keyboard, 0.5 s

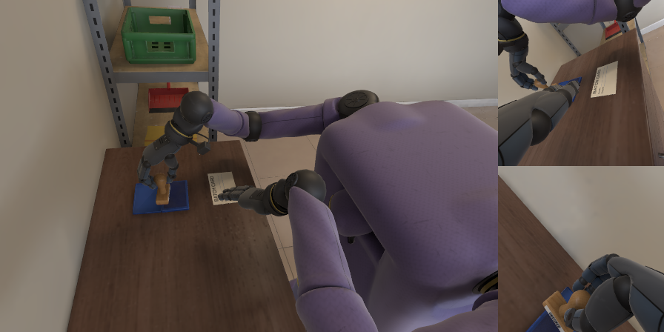R -168 494 488, 0 100 1, -92 0 -39, 23, tips 19 23 105, 26 61 106, 7 61 106. L 59 520 410, -1 100 1, 82 1 -57, 26, tips 51 -88 63, 26 -130 85, 7 -130 85. Camera 607, 6 66 75, 100 -9 0

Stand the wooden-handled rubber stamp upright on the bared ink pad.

R> d13 f27 w36 x15 L> x1
